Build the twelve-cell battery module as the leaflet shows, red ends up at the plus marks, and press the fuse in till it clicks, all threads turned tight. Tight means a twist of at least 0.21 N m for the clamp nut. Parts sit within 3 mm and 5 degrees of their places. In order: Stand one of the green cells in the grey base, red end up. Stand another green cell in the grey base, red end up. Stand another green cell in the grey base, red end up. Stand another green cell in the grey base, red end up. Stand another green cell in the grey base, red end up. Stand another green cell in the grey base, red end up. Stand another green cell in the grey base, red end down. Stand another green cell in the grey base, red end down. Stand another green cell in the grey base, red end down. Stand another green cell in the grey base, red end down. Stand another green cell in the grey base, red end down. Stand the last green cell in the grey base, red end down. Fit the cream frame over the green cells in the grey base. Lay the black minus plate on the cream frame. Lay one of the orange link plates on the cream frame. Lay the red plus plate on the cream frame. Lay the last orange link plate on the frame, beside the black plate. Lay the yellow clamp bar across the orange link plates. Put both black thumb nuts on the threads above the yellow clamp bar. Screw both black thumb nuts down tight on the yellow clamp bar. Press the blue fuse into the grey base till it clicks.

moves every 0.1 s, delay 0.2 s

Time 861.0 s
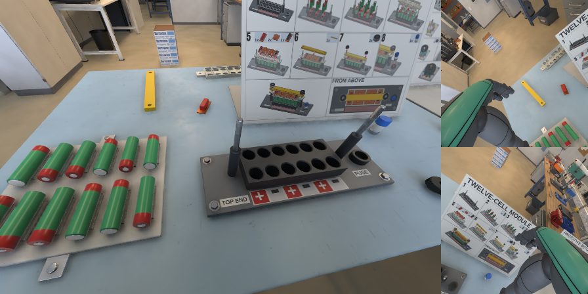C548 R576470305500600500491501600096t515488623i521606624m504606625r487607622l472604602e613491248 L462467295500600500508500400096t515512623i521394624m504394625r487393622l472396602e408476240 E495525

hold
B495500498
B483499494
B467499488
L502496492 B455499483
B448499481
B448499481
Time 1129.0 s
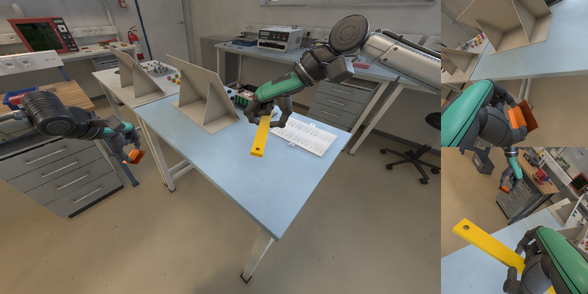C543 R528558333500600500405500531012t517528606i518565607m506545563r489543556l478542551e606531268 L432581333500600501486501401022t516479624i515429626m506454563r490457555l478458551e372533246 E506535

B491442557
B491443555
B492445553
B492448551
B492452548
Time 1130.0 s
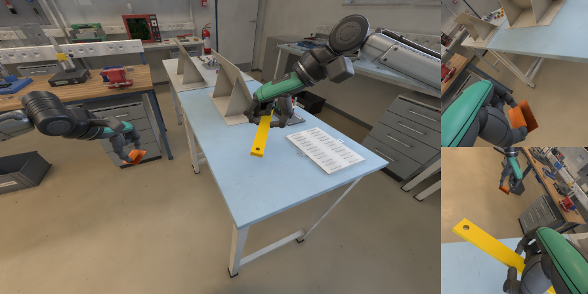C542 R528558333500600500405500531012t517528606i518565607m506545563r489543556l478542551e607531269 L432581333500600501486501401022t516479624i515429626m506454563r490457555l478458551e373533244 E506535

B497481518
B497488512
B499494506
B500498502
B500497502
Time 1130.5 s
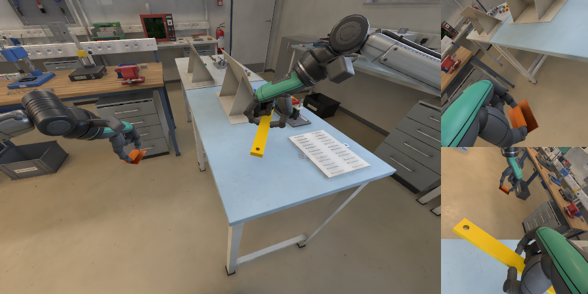C543 R528558333499600500405499531012t517528606i518565607m506545563r489543556l478542551e607531269 L432581333500600501486501401022t516479624i515429626m506454563r490457555l478458551e374533243 E506535

B499495503
B499492505
B499489507
B498486509
B498483511
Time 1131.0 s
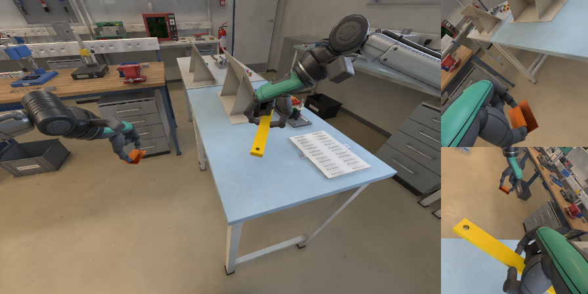C543 R528558333500600500405500531012t517528606i518565607m506545563r489543556l478542551e608531269 L432581333500600501486501401022t516479624i515429626m506454563r490457555l478458551e374533243 E506535

B498481512
B498478514
B497475516
B497472518
B497470519
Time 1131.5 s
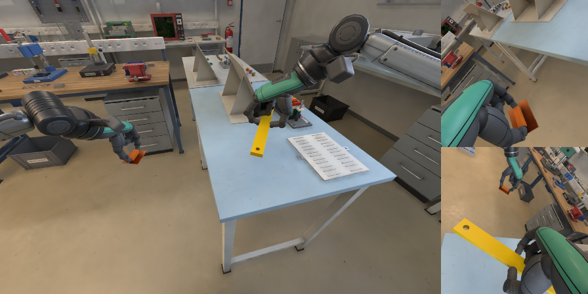C543 R528558333500600500405500531012t517528606i518565607m506545563r489543556l478542551e607531269 L432581333500600501486501401022t516479624i515429626m506454563r490457555l478458551e374533243 E506535

B497467521
B497465522
B497463524
B496460525
B496458527
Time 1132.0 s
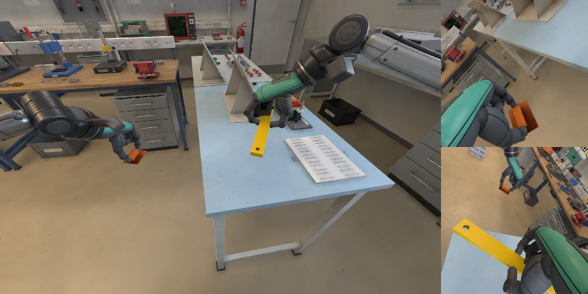C543 R528558333500600500405500531012t517528606i518565607m506545563r489543556l478542551e607531269 L432581333500600501486501401022t516479624i515429626m506454563r490457555l478458551e373533244 E506535

B496456528
B496454529
B496452531
B496450532
B495448533
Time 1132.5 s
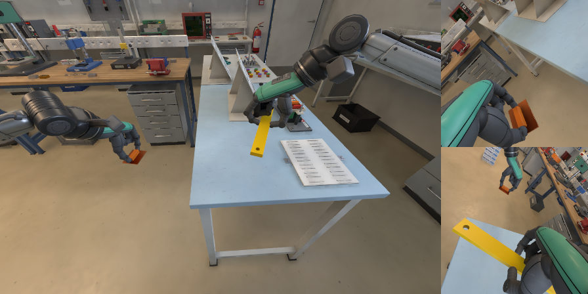C542 R528558333500600500405500531012t517528606i518565607m506545563r489543556l478542551e606531269 L432581333500600501486501401022t516479624i515429626m506454563r490457555l478458551e372533244 E506535

B495446534
B496444535
B496443536
B495442537
B495441538
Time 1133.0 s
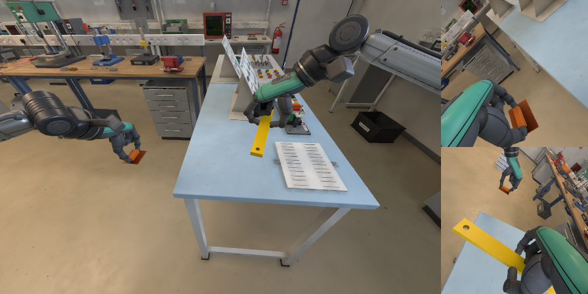C542 R528558333500600500405500531012t517528606i518565607m506545563r489543556l478542551e606531269 L432581333500600501486501401022t516479624i515429626m506454563r490457555l478458551e372533245 E506535

B495439539
B495438540
B495437540
B495437540
B495436541
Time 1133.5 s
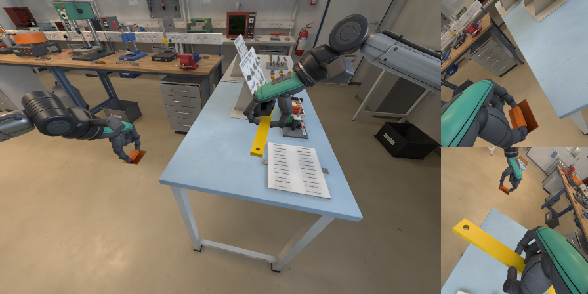C542 R528558333500600500405500531012t517528606i518565607m506545563r489543556l478542551e606531269 L432581333500600501486501401022t516479624i515429626m506454563r490457555l478458551e372533245 E506535

B495435542
Rt499506497i502492496 B495434542
B495434541
B495434542
B495434542
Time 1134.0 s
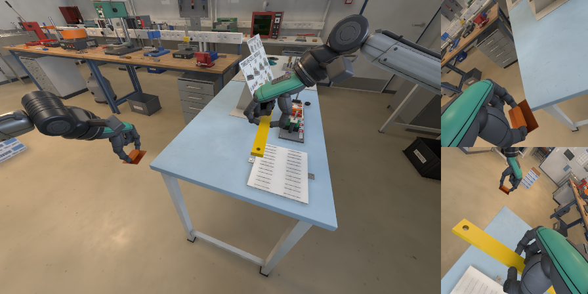C542 R528558333500600500405500531012t517528606i518565607m506545563r489543556l478542551e605531269 L432581333500600501486501401022t516479624i515429626m506454563r490457555l478458551e372533245 E506535

B495434542
B495434542
B494434542
B494434542
B495435541
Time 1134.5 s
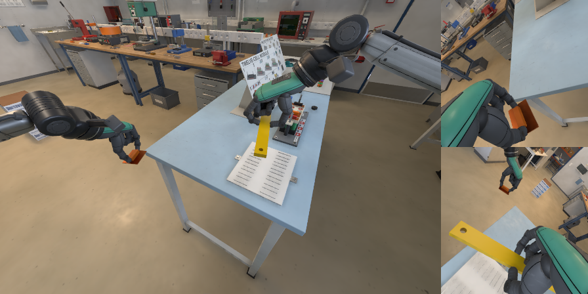C542 R528558333500600500405500531012t516528606i518565607m506545563r489543556l478542551e605531269 L432581333500600501486501401022t516479624i515429626m506454563r490457555l478458551e372533245 E506535

B495436541
B495437541
B495437540
B495438539
B495439539
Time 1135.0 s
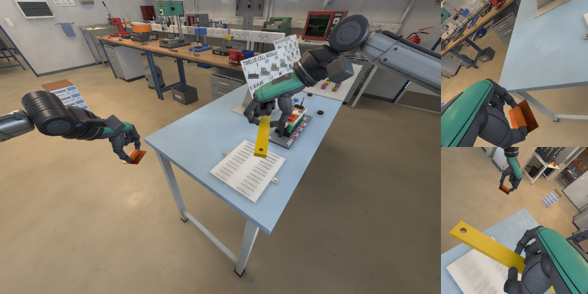C542 R528558333500600500405500531012t516528606i518565607m506545563r489543556l478542551e605531269 L432581333500600501486501401022t516479624i515429626m506454563r490457555l478458551e372533245 E506535

B496440538
B496442537
B495444536
Rt501506498 B495445535
B495446534
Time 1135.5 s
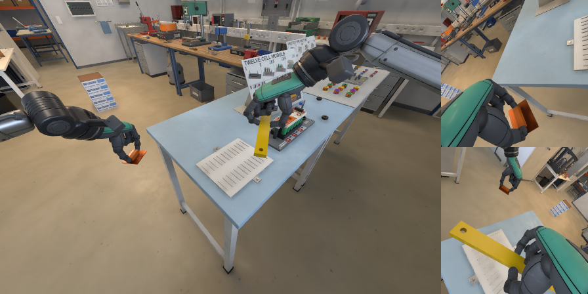C543 R528558333500600500405500531012t516528606i518565607m506545563r489543556l478542551e605531269 L432581333500600501486501401022t516479624i515429626m506454563r490457555l478458551e372533245 E506535

B496448533
B496450532
B496451531
B496453530
B496456528
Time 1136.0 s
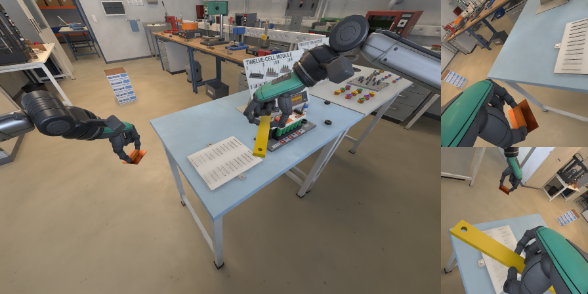C543 R528558333500600500405500531012t517528607i518565607m506545563r489543556l478542551e606531269 L432581333500600501486501401022t516479624i515429626m506454563r490457555l478458551e372533244 E506535

B496458526
B496460525
B496463524
B497465523
B497467521
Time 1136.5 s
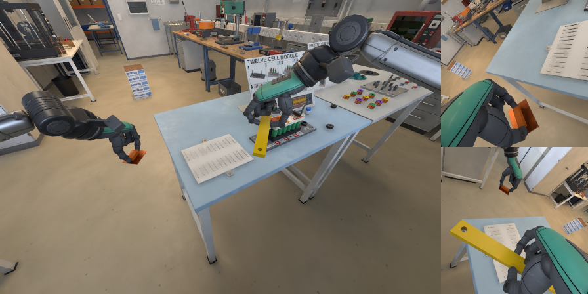C543 R528558333500600500405500531012t517528607i518565607m506545563r489543556l478542551e606531269 L432581333500600501486501401022t516479624i515429626m506454563r490457555l478458551e373533244 E506535

B497470519
B497473517
B498475516
B498478515
B498480513
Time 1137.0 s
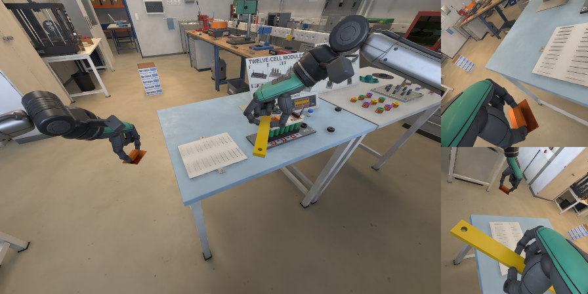C543 R528558333500600500405500531012t517528607i518565607m506545563r489543556l478542551e607531269 L432581333500600501486501401022t516479624i515429626m506454563r490457555l478458551e373533243 E506535

B498483511
B498486509
B498489507
B499491505
B500494503
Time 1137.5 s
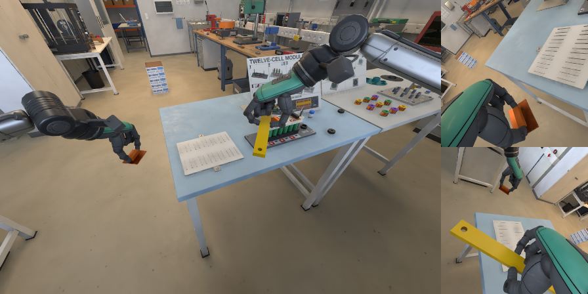C543 R528558333500600500405500531012t517528607i518565607m506545563r489543556l478542551e607531269 L432581333500600501486501401022t516479624i515429626m506454563r490457555l478458551e374533243 E506535

B500497502
B501498502
B503493503
B506486506
B508480510
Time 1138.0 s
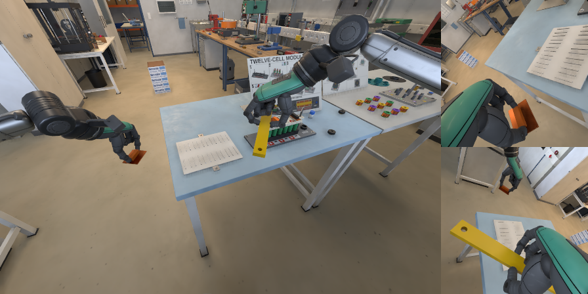C542 R528558333500600500405500531012t517528607i518565607m506545563r489543556l478542551e608531269 L432581333500600501486501401022t516479624i515429626m506454563r490457555l478458551e375533242 E506535

B511473513
B515466516
B518461519
Rt502506497 B520456522
B522451524
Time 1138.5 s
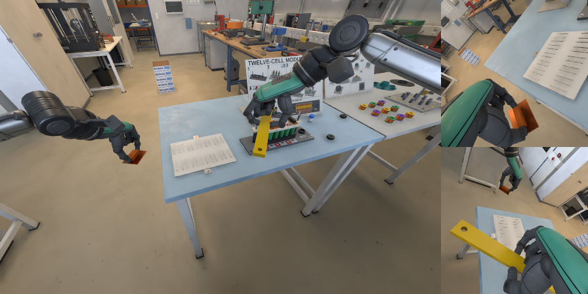C542 R528557333500600500405500531012t517528607i518565607m506545563r489543556l478542551e606531268 L432581333500600501486501401022t516479624i515429626m506454563r490457555l478458551e373533243 E506535

B524446526
B525443528
B527440529
B528437530
B529435531
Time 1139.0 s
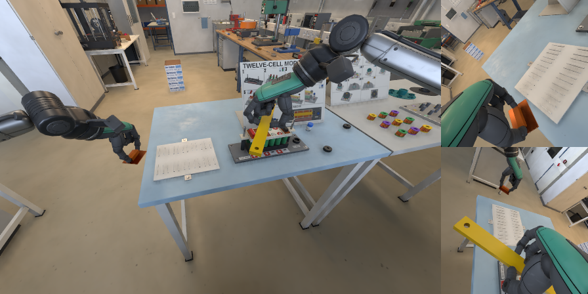C542 R528558333500600500405500531012t519528606i518565607m506545563r489543556l478542551e605531267 L432581333500600501486501401022t516479624i515429626m506454563r490457555l478458551e371533243 E506535

B530435532
B530435532
B529435532
B529436531
B528439530
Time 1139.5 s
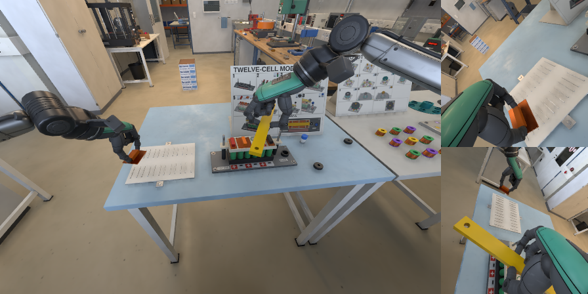C543 R528558333500600500405500531012t519528606i518565607m506545563r489543556l478542551e605531267 L432581333500600501486501401022t516479624i515429626m506454563r490457555l478458551e371533243 E506535

B526442528
B524445526
B523449525
B521454523
B518459520
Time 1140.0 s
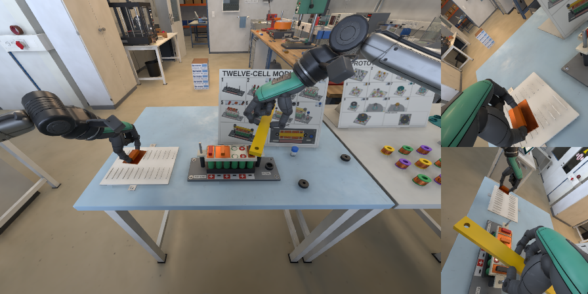C543 R528558333500600500405500531012t519528606i518565607m506545563r489543556l478542551e605531267 L432581333500600501486501401022t516479624i515429626m506454563r490457555l478458551e372533242 E506535

B515464517
B513470514
Rt499506497 B510477511
B507484508
B504491504
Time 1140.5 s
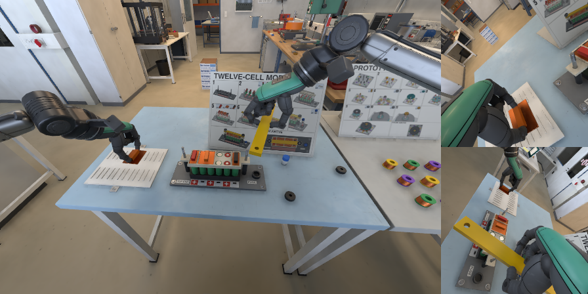C543 R528558333499600500405499531012t519528606i518565607m506545563r489543556l478542551e606531268 L432581333500600501486501401022t516479624i515429626m506454563r490457555l478458551e373533242 E506535

hold
hold
hold
hold
hold
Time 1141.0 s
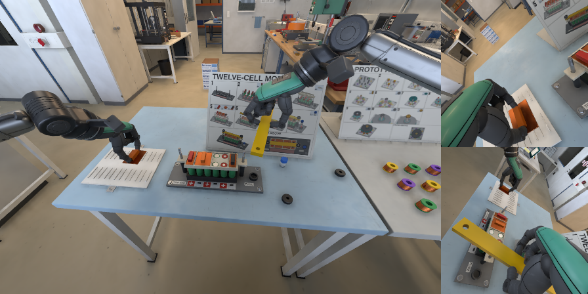C543 R528558333500600500405500531012t518528606i518565607m506545563r489543556l478542551e608531269 L432581333500600501486501401022t516479624i515429626m506454563r490457555l478458551e375533242 E506535

R512500499 L510494500
R523499497 L520489499
R534499496 L531485499500499500500
R539499496 L539483500
R535500497 L545484500500499500500
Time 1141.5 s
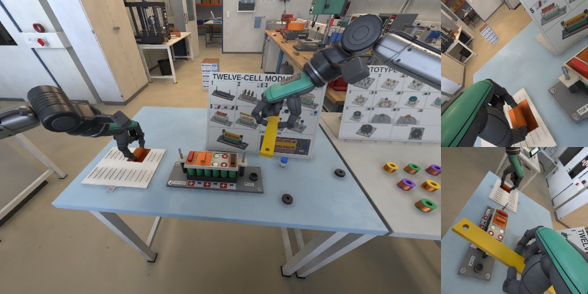C543 R534558332500600500405500531012t518528606i518565607m506545563r489543556l478542551e611532267 L438578333500600501487501401022t516479624i515429626m506454563r490457555l478458551e375533245 E506535

R525499498 L547486500500499500500
R513499498 L547489500500499500500
L547492500500499500500e525494540
L548495499500499500500
L549496499500499500500
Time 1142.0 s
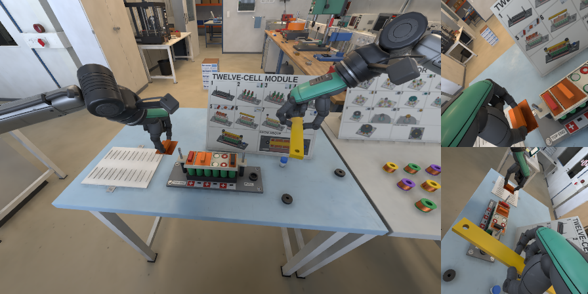C543 R548558331499600500405499531012t518528606i518565607m506545563r489543556l478542551e616533259 L463571333500600500489500401022t516479624i515429626m506454563r490457555l478458551e383533265 E506535

L549500499500499500500
L547505500500498500500e539498533
L545510500e537499528
L540512499
L527515499
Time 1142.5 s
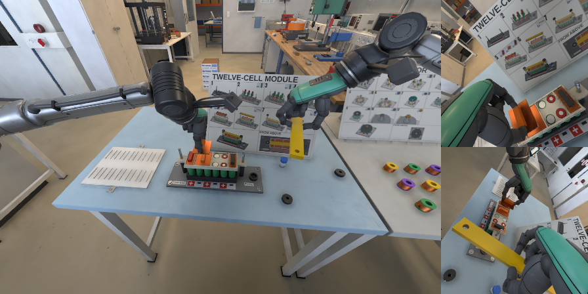C543 R548558331499600500405500531012t518528606i518565607m506545563r489543556l478542551e616533259 L489572333500600500492500400022t516479624i515429626m506454563r490457555l478458551e401531285 E506535

L515514499
L506509499
hold
L499499500500499500500
hold
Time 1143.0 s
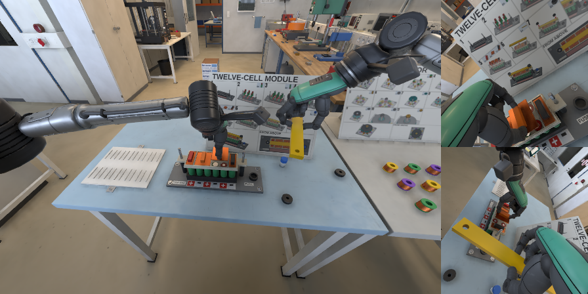C543 R548558331499600500405500531012t518528606i518565607m506545563r489543556l478542551e616533259 L500578333500600500492500400022t516479624i515429626m506454563r490457555l478458551e412533292 E506535

hold
L500506500501502498500
L500513500502503497500
L499514500502502498500
L499511500
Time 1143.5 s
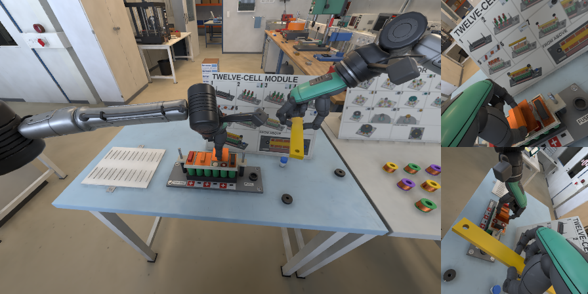C543 R548558331499600500405499531012t518528606i518565607m506545563r489543556l478542551e616533259 L499580333501600501491501400022t516479624i515429626m506454563r490457555l478458551e412534292 E506535

L500509500501500499500
L500507499
hold
hold
L500500500
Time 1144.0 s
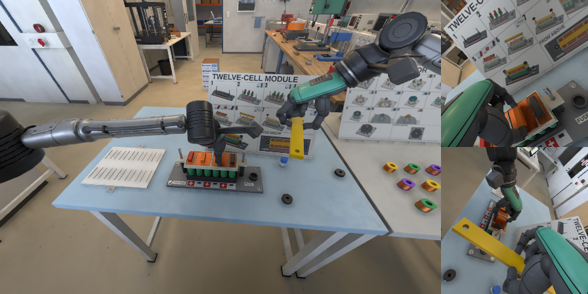C543 R548558331499600500405499531012t518528606i518565607m506545563r489543556l478542551e616533259 L499585334503600503490503401022t516479624i515429626m506454563r490457555l478458551e410537291 E506535

hold
hold
hold
L500499500500500501500
L500497500500500503500
L500497500500500503500
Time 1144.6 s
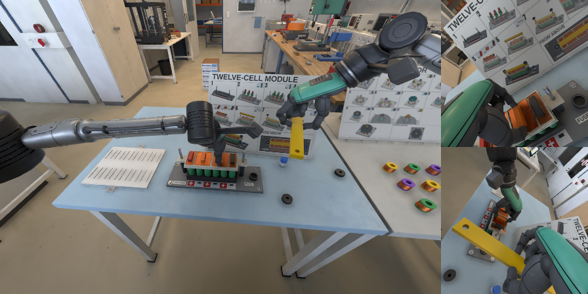C543 R548558331499600500405499531012t518528606i518565607m506545563r489543556l478542551e616533260 L499585334503600503490503401022t516479624i515429626m506454563r490457555l478458551e410537291 E506535

L501497500500500503500
L501497500500499503500
L500497500500499503500
L500501499e504496502
Re500497500 L500504499
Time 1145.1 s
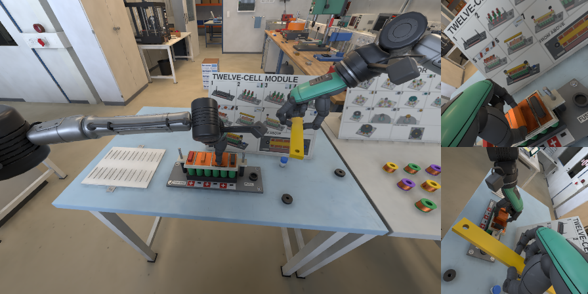C543 R548558331499600500405500531012t518528606i518565607m506545563r489543556l478542551e616533260 L499584334498600503490502400022t516479624i515429626m506454563r490457555l478458551e413536292 E506535

L500503500
R500499500 L500501500
hold
hold
Lt502488498i501511498
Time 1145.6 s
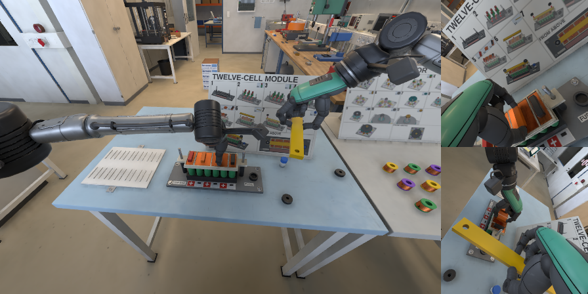C543 R548558331499600500405500531012t518528606i518565607m506545563r489543556l478542551e616533259 L499585334496600502491502400022t516479624i515429626m506454563r490457555l478458551e413535293 E506535

Lt500496499i500504499
Lt500501500i500499500
Li500499500
Lt500502500i501498500
Lt500502500i500498500
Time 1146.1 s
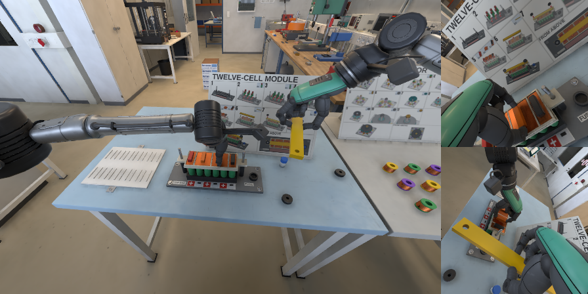C543 R548558331499600500405500531012t518528606i518565607m506545563r489543556l478542551e616533259 L499585334496600502490502400024t516480624i515428626m506454563r490457555l478458551e413535293 E506535

Lt500506500i500494500m500501502r500501501l500501501
Li500493500m500502506r500501502
Li500495500m500502507r500502506l501502505
Lm500501507r500501504l501501504
Lt499500500m500500506r500502507l501501506
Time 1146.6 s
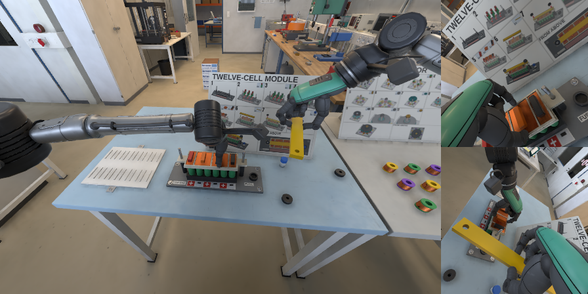C543 R548558331499600500405500531012t518528606i518565607m506545563r489543556l478542551e616533259 L499585334496600503491502400033t516486625i516421626m506456566r490458557l478459552e413535293 E506535

Lr500501505
Lr500501504l500501504
Lm500500501r500500502
hold
R499499500500501500500 L500498499
R494501500500504500500 L498490499
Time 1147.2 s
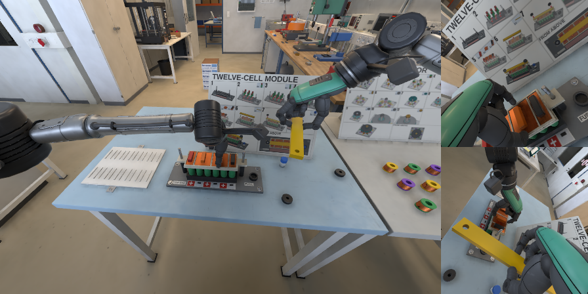C543 R548558331499600500405500531012t518528606i518565607m506545563r489543556l478542551e616533259 L499585334496600502491502400033t515486625i516420626m506457574r490460565l478461559e413535293 E506535

R488503500500508500500 L493481498
R482505501500512500500 L480478496
R476507501500516500500 L467479494
R473508501500517500500 L459481492
R473507501501518500500 L456483492
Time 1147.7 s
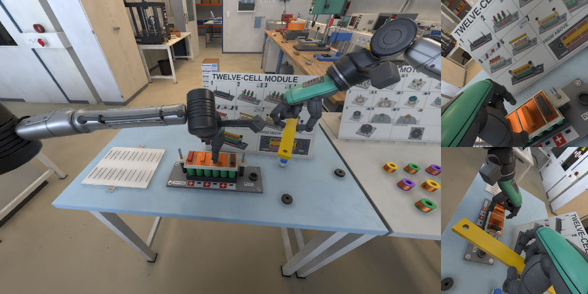C543 R543559332499600500409500541012t518528606i518565607m506545563r489543556l478542551e616533260 L495579333496600503491502400033t515486625i516420626m506457574r490460566l478461560e409533291 E506535

R474507501501518500500e494494508 L456484492e464493468
R474507501500518500500e491493511 L456485492
R474507501500518501500e489495513 L456485491
R473507502501518501500 L456484491
R474508502501518500500 L458485492
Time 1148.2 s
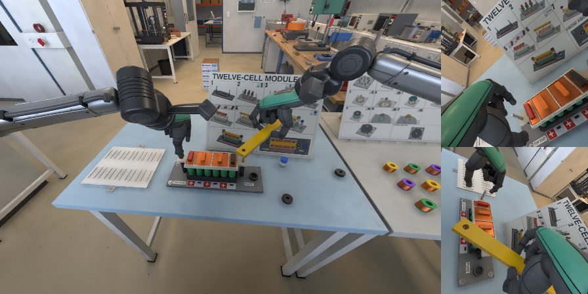C543 R529564332500600500428500569012t518528606i518565607m506545563r489543556l478542551e612531264 L472570329497600503490503400033t515486625i516420626m506457574r490460566l478461560e390530274 E506535

R474508501500518500500 L461486493
R474508502500518500500 L469489495
R474508502500518500500 L479492496
R474507502500518500500 L490496498
R474507502501518501500e471495519 L497499499
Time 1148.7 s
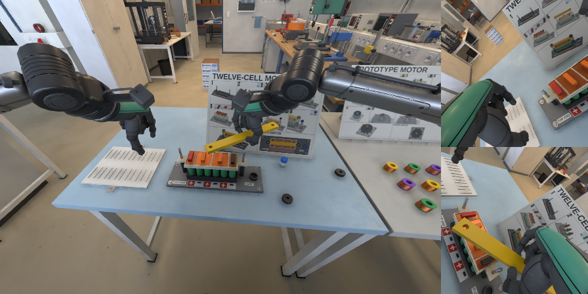C543 R515568333500600500455500589012t518528606i518565607m506545563r489543556l478542551e603529274 L451562325497600503490503400033t515486625i515420626m506457574r490460566l478461560e378530254 E506535

R474508502501518501500 L500500500
R474508501500518500500
R474507501500517500500
R476508501500516500500
R483511501500512500500
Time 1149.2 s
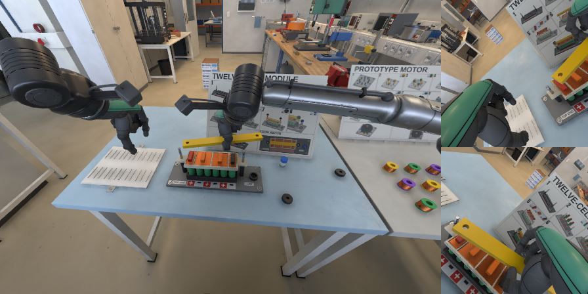C543 R501573334500600501487499599012t518528606i518565607m506545563r489543556l478542551e587528284 L448561324496600503490502400033t515486625i515420626m506457574r490460566l478461560e377530251 E506535

R490513500500507500500
R497509500500503500500
hold
hold
hold
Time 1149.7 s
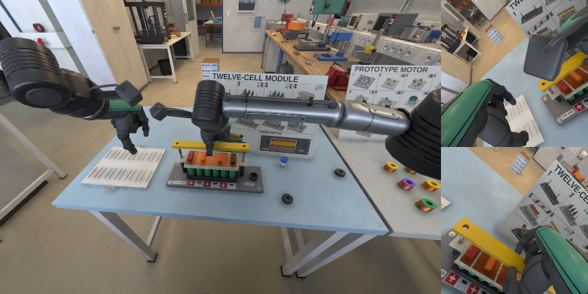C543 R493578334500600501506499600012t518528606i518565607m506545563r489543556l478542551e575530288 L448561324496600503491502400033t515486625i515420626m506457574r490460566l478461560e377530251 E506535

R501502500499500501500
R501505501498499502500
R501506501
R501505500
R500503500
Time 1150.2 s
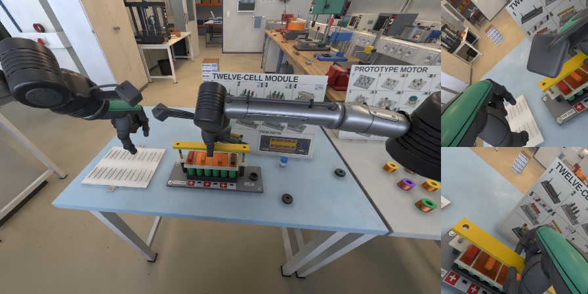C543 R493580335499600499506501600012t518528606i518565607m506545563r489543556l478542551e576531288 L448561324496600503490502400033t515486625i515420626m506457574r490460566l478461560e377530251 E506535

R500501500
R500500499
R500500498e499496500
R500501499
R500501500
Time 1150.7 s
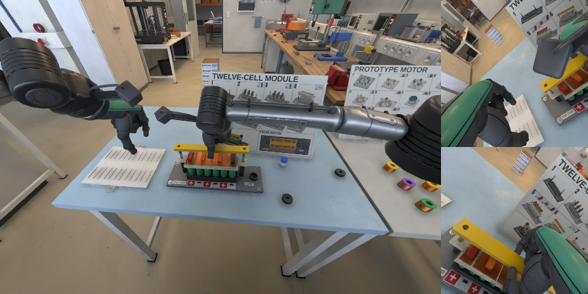C543 R493581335498600499505501600012t518528606i518565607m506545563r489543556l478542551e576532288 L448561324496600503490502400033t515486625i515420626m506457574r490460566l478461560e377530251 E506535

hold
hold
hold
R500505500
R500511500
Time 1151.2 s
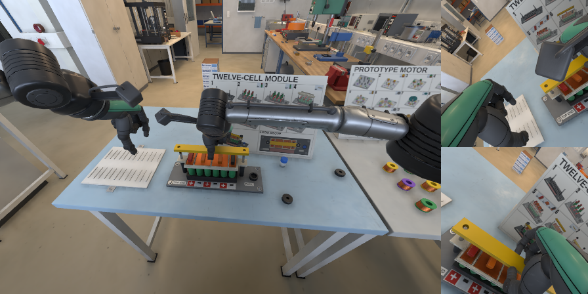C543 R493582335498600499505501600012t518528606i518565607m506545563r489543556l478542551e576531288 L448561324496600503490502400033t515486625i515420626m506457574r490460566l478461560e377530251 E506535

R501513500
R501511500t499505498i500494497
R500507500t500502499i500498499
Rt500499500i500501500
Rt500498500
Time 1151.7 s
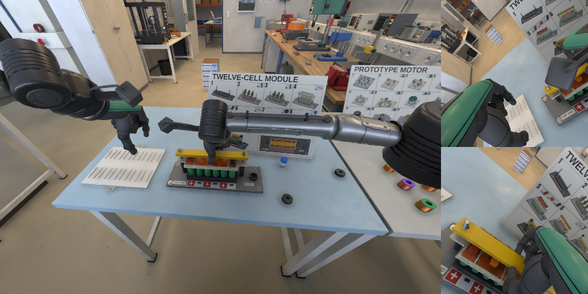C543 R493588335499600499505501600012t518528606i518565607m506545563r489543556l478542551e576534288 L448561324496600503490502400033t515486625i515420626m506457574r490460566l478461560e377530251 E506535

Rt500497500i500502500
Rt500497500i500502500
Rt499495500i499506500m500500502r500499501l500499501
Rm500499505
Rt499497500m500500506r500498506l500499504
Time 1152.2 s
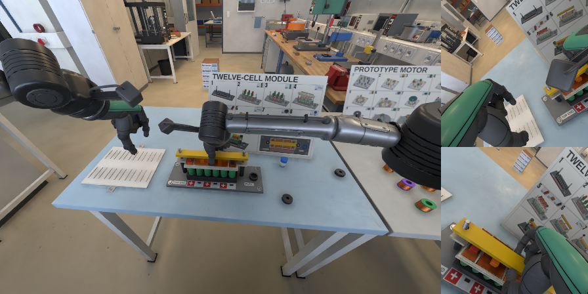C543 R493588335498600499505501600017t518525607i518568607m506545563r489543556l478542551e576534288 L448561324496600503490502400033t515486625i515420626m506457574r490460566l478461560e377530251 E506535

Rm500500506r500499504
Rm500500506r500499507l501499506
Rm500499505
Rr500499505l501499504
Ri499500500r500500502
